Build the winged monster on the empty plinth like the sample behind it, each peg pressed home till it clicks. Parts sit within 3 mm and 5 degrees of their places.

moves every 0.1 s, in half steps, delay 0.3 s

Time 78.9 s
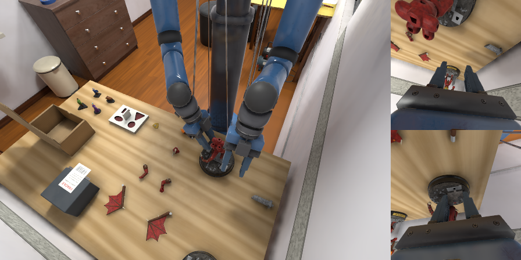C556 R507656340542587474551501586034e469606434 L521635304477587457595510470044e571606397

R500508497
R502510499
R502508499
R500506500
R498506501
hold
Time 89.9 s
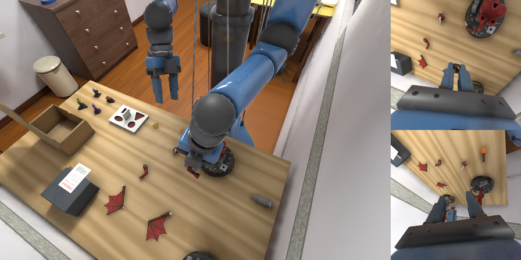C556 R472612355502583444572538559047e469575467 L492624305478597502590522463015e550573369

B496489514
B492479527
B489470538
B487464545
B486462548
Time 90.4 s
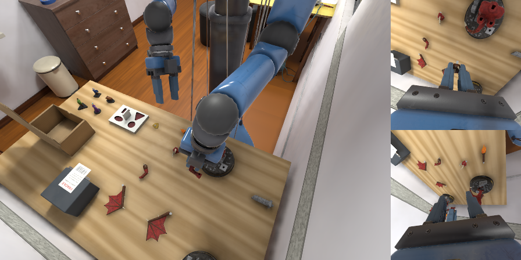C556 R472612355503583445570538561047e466575467 L493624305477597502591522465015e550573370

B487463547
B488467543
B491475534
B494484522
B498494509
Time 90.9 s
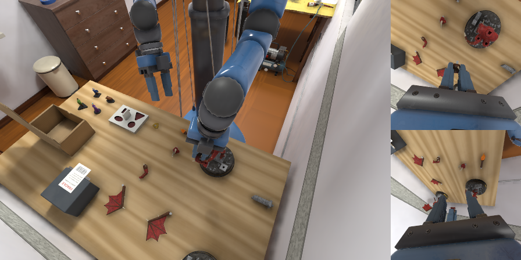C556 R468612359513583446559538572047e445575467 L497623313478597498596521481015e543573385

hold
hold
hold
hold
hold
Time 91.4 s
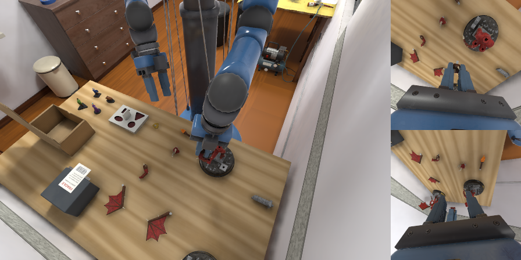C556 R468612358516583447555538575047e436575466 L499624314478597497597522487015e540573391

R509504492503500497509 L505494503504492499500 B500500500
R529510481507498496500 L517490504508484501500
R547516469512498498500 L528488505514476504500
R559522462513496497500 L536488506518468503500
R568526454516496494500 L542488510523462502500
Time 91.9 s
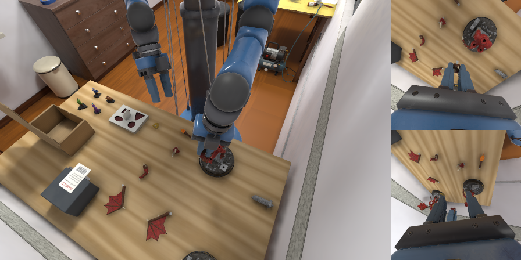C556 R469613357517584448555536576047e436576464 L500623315478598498597522491015e540573391

R574528449521496493500 L546490511525458502500
R576528448521496493500 L546498511527456504500
R577528449521496493500 L546510511527456504500
R579528451521494493500 L541522512525456502500
R576530450521494493500 L537530511525456502500
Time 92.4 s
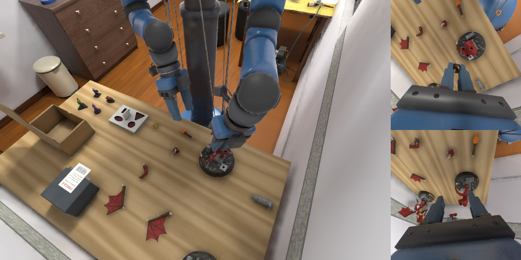C556 R489621343523590464553520582056e443583436 L512620318473596510592523533015e546573389

R570536455518496493500 L533536509525456502500
R559542464516496494500 L528538508524456504500
R539544475 L522536508523458502500
R523540484502500499500 L518534509521464503500
R515532493 L512530511515472503500
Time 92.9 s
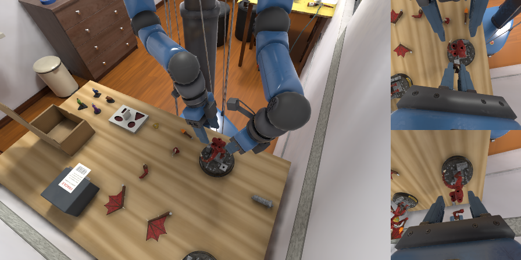C556 R507629332529594480551503586056e453582416 L522628320465592519571513569015e550573389

R507522496 L505526512511478501500
R502510499 L496516514
R500502500500500500460 L487506513
R500500500500500500460 L488502507500500500500
R500500500500500500460
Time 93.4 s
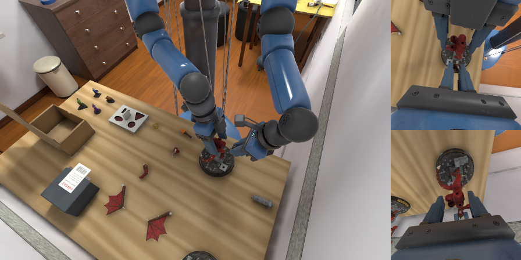C556 R513638328530594483550500587056e458581409 L525636323457587522549502587015e553573388

L500498500
R500500500500500500460
R500500503500500500460
hold
hold
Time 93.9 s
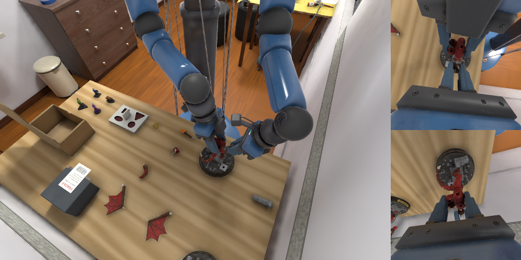C556 R513639328530594483550500586040e458581409 L523637324457587522548502588015e553574390

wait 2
L495500504
L492500506
L492500506
L494498505501500502500
L492498506
L492500506
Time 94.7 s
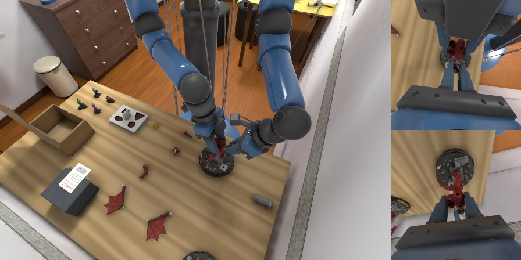C556 R513639328530594483550500587040e458581409 L522637325457587522548502587015e552574391

L495500504
hold
hold
R501500502 L497498503
R503500500 L493498504
R504500499 L491500505
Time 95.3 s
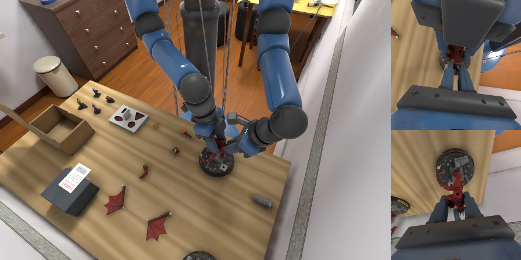C556 R513639328530594483550500586040e458581409 L521637326456587523548502587015e552574391

R507500496 L488500507501500502500
R510500497 L485500510503500503500
R513500494 L483500511
L482500512
hold
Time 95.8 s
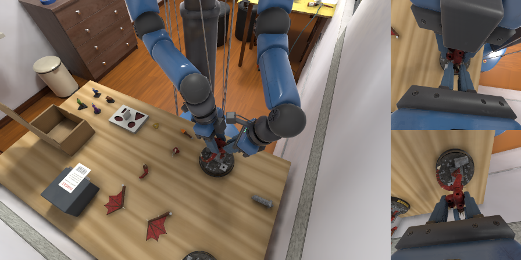C556 R513639328529594484550500586040e458581408 L520636326457588522548501588015e552575392

L483500511504502507500
hold
hold
R515500493 L479500512
R516502492 L477500513
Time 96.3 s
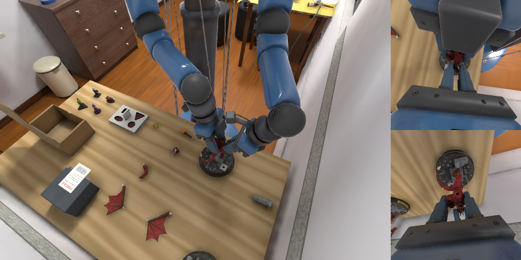C556 R513639328528595484550499586040e458581408 L520636326457588522548502588015e552575392

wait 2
L479500512
hold
L480500511
R509500495497500497500 L488500507503500503500
R503500500500500500500 L497500503500500500500
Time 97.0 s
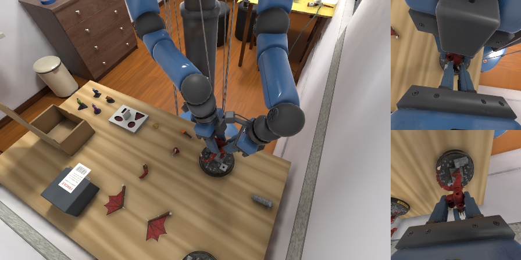C556 R513639328528595485550499586040e458580408 L520636326458588521548502588015e551575393

R501500502 L498500501
hold
hold
R500498503500500500518 L498500501500500500510
L498500501500500500509
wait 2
L501498502
R500498500
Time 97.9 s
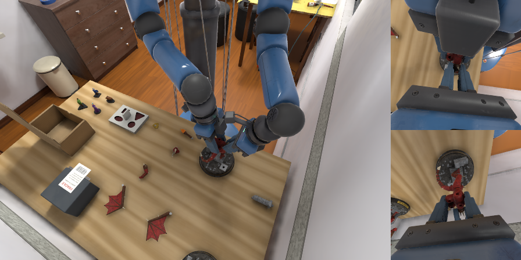C556 R513639328528595485551499586040e458580408 L520637326458588521548502588021e551575393

hold
hold
R497492500
R493476504
R485466507
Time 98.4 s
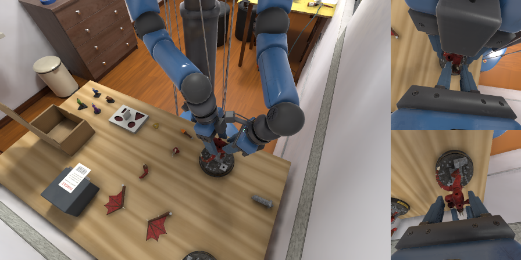C556 R513638329528595485550499586058e458580408 L520636326458588521548502588024e551575393

R479464507
R463476505498508501473 L503490497
R438498500498520504500 L511476494
R412520495496528508500 L514470491495500497500
R400536492495532509500 L515470490482500491500
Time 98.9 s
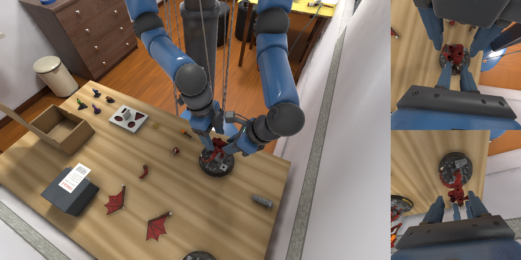C556 R509631329528595484551499586058e457581409 L520636326458588521548502588024e551575393

R393544493495536509500 L514472491470500486500
R390546492495538509500 L514474491460500483500
R390546495493538511500 L514474491455500480500
R391546494493536511500 L512472493454500479500
R396546493493536511500 L509470492457500479500
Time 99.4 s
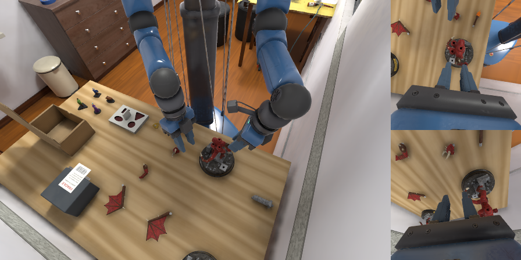C556 R483639328515596475573506568031e450583418 L524629323465593506548512587024e552577398

R404544494495534509500 L508472494459500482500
R417538494495528507500 L508476494464500485500
R434532492495522507500 L506480495471498487500
R455528493497516505500 L503484497480498491500
R474522493498508504500 L502490499485500494500
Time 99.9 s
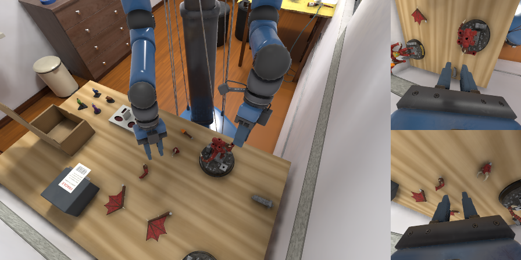C556 R455652326498595468590516540031e448583424 L527621321482593467553537576024e552582416

R488514495500504503500 L502494499492500496500
L502496499496500498500
R500502500
R501500502
hold
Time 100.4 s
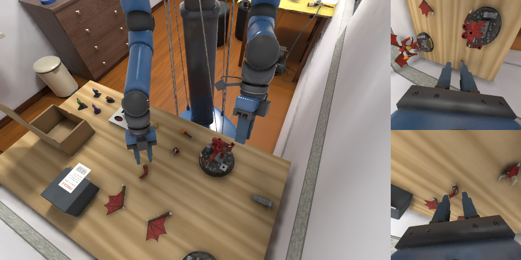C556 R446658325491594466593520530031e447583422 L528617321489588453555545570024e553583424

hold
R500500500
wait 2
R498518491
R497536484
R498540481
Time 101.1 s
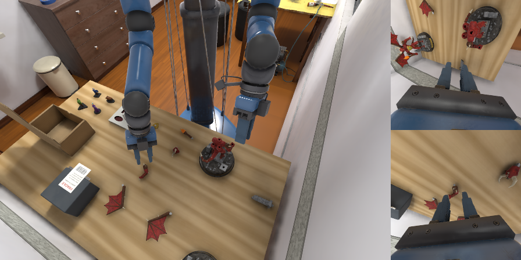C556 R446658325491594466593520530031e447583422 L528617321488587453555545570024e553583424

R497536484
R498526488
R498516494
R499506498
hold
